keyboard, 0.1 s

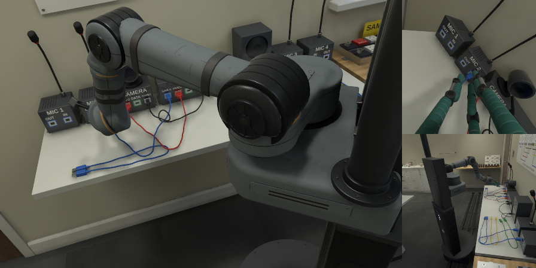R -388 538 827, -44 44 78, -23 -90 38, 27. Base. Camera 1389, -7 63 78, 99 11 0

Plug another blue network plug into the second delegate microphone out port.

> d2 r2 s11 q4
